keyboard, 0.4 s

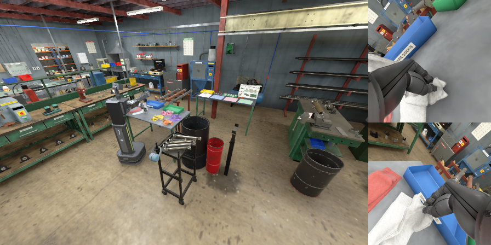R -815 1023 2542, 0 100 0, 16 0 99, 0, tips 13 31 105, 18 43 106, 4 43 106, -11 38 103, -23 40 92. L -782 1156 2379, -1 100 0, -49 0 -87, 0, tips 12 -30 105, 18 -43 106, 3 -42 105, -11 -39 102, -23 -40 92. Base. Camera 1990, -1 51 86, 100 2 0

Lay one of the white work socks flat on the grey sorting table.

R> d2 r2 s1 L> a1 r11 s2 e2 thumb 0 -1 -1
